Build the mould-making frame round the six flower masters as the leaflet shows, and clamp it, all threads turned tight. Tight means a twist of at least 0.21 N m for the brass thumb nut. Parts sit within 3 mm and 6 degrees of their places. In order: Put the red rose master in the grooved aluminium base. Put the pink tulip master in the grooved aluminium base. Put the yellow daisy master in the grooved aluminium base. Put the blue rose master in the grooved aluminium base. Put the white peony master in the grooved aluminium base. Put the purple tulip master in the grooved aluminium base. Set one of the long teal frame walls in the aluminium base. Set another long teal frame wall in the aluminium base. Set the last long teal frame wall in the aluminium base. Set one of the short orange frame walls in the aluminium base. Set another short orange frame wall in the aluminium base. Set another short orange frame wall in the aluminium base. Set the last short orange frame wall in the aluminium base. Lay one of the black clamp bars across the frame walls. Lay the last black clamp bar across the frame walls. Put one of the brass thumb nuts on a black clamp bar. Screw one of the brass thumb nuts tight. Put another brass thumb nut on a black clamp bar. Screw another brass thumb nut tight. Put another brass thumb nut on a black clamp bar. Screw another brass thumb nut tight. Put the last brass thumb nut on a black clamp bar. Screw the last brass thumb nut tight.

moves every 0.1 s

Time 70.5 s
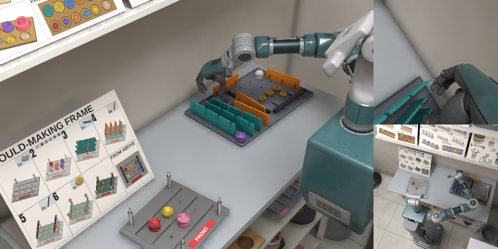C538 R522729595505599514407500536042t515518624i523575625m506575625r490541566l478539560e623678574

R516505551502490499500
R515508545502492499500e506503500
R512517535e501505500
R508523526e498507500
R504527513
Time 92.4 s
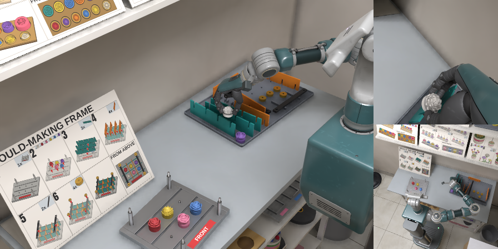C538 R531729562500600501410500543027t515525624i524566625m506568625r490543556l478542551e634678573

R476500439499488500500
R476499440500487500500
R476500440500488500500e456499501
R477500439500488500500e453496498
R477499439499488500500
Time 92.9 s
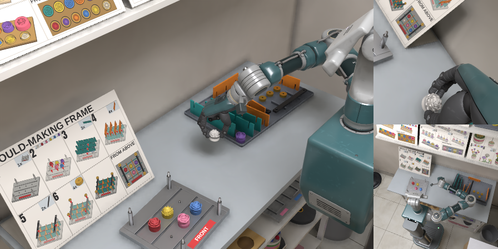C538 R519730532501600500403500523027t515525624i524566625m506568625r490543556l478542551e611678573

R476499440500488500500
R476499440500488501500
R476500440500488501500e447501483
R476500440499488500500
R477500439500488500500
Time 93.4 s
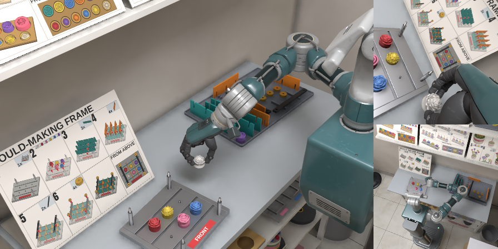C538 R506729501500600500400500501027t515525624i524566625m506568625r490543556l478542551e583678566

R477500439500488500500
R477499440500487501500
R477500442500484501500e458498468
R478502444500482501500e463498468
R480504449500487500500e468502469
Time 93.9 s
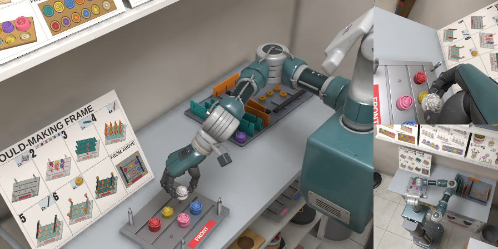C538 R494730472500600501403500475027t515525624i524566625m506568625r490543556l478542551e559678549

R483509456499493500500e472506469
R487515466e480515475
R491522476e487529481
R496525487e495534489
R500524495e501533495
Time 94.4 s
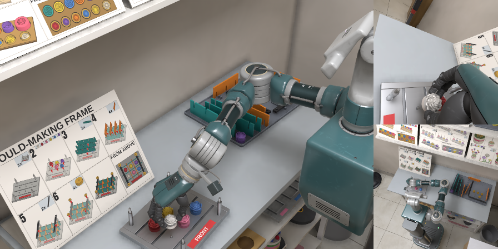C538 R488739456501600500405501469027t515525624i524566625m506568625r490543556l478542551e550688537

R501521500e504529498
R501519500e504523499
R501512500
hold
hold
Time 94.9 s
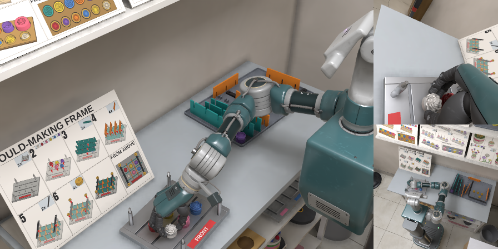C538 R488746456500600500405500469027t515525624i524566625m506568625r490543556l478542551e551697537

hold
hold
hold
R501500500
R501500501
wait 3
R500504498
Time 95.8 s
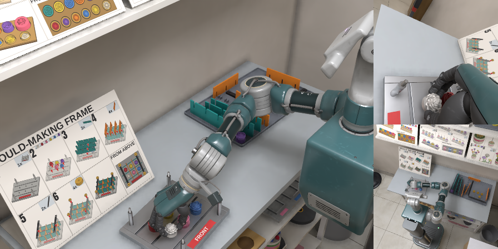C538 R488746456500600500405500469027t515525624i524566625m506568625r490543556l478542551e551697537

R500508498
R501509498e501510497
R501507498e503513498
R501506499e503514498
R500507500i500496499m500497500e503514498
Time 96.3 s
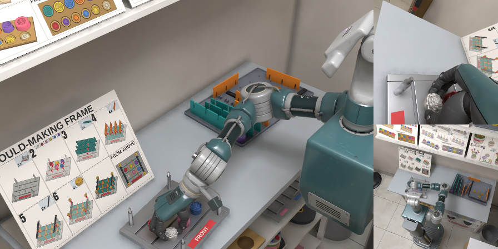C538 R488750456500600500405500469025t514526624i524566625m506567625r490543556l478542551e552702536

R500504500e502508499
Re501504499
hold
Rm499496498
Rt501507499m500497499
